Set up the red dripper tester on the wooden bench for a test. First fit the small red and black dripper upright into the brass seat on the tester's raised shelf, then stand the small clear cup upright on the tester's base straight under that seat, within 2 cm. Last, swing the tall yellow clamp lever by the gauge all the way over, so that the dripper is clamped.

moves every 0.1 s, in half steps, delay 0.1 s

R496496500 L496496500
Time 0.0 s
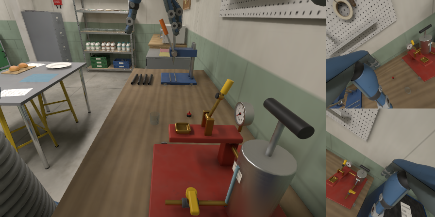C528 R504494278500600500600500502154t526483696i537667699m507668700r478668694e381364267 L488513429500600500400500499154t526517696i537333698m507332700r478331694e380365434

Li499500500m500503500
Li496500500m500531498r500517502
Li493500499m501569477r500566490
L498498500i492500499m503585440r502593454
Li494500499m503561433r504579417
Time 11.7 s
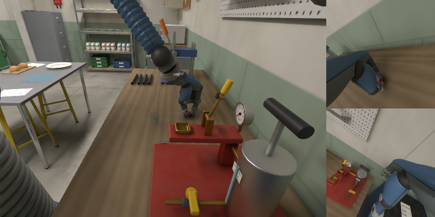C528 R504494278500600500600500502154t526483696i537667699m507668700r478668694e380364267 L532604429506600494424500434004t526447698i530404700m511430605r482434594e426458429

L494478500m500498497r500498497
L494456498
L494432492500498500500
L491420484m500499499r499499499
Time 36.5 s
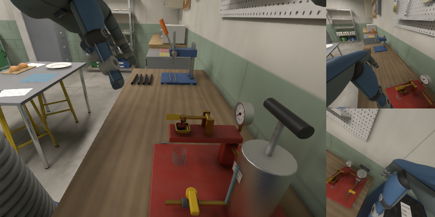C528 R504494278500600500600500502154t526483696i537667699m507668700r478668694e380364267 L476529351550587501502500400111t527518696i527333698m511429620r481435607e414413399

hold
hold
hold
hold
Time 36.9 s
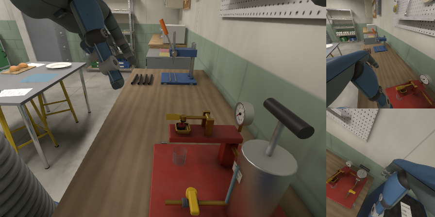C528 R504494278500600500600500502154t526483696i537667699m507668700r478668694e380364267 L476529351550587501502500400111t527518696i527333698m511429620r481435607e414413399

hold
hold
hold
hold
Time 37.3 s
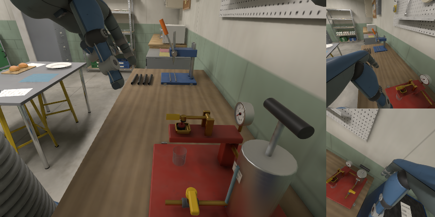C528 R504494278500600500600500502154t526483696i537667699m507668700r478668694e380364267 L476529351550587501502500400111t527518696i527333698m511429620r481435607e414413399

hold
hold
hold
hold
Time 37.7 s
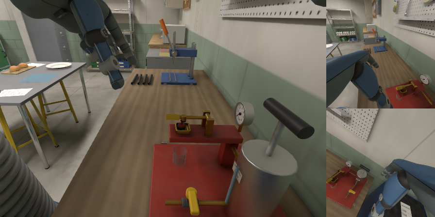C528 R504494278500600500600500502154t526483696i537667699m507668700r478668694e380364267 L476529351550587501502500400111t527518696i527333698m511429620r481435607e414413399

hold
hold
hold
hold
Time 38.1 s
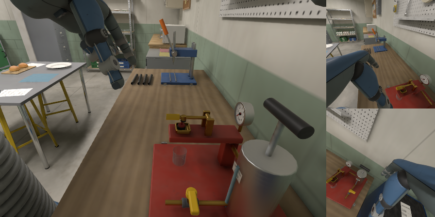C528 R504494278500600500600500502154t526483696i537667699m507668700r478668694e380364267 L476529351550587501502500400111t527518696i527333698m511429620r481435607e414413399

hold
hold
hold
hold
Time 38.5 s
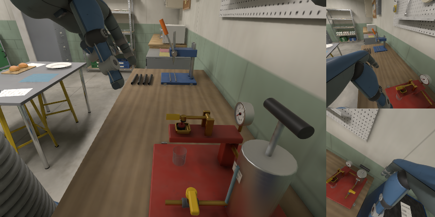C528 R504494278500600500600500502154t526483696i537667699m507668700r478668694e380364267 L476529351550587501502500400111t527518696i527333698m511429620r481435607e414413399

hold
hold
hold
hold
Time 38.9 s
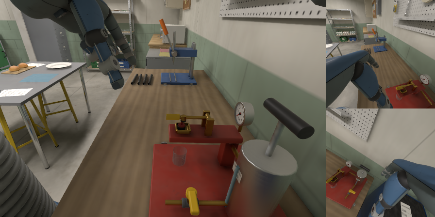C528 R504494278500600500600500502154t526483696i537667699m507668700r478668694e380364267 L476529351550587501502500400111t527518696i527333698m511429620r481435607e414413399

hold
hold
hold
hold
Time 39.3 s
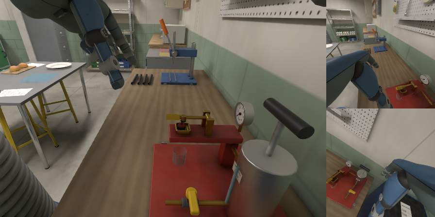C528 R504494278500600500600500502154t526483696i537667699m507668700r478668694e380364267 L476529351550587501502500400111t527518696i527333698m511429620r481435607e414413399

done
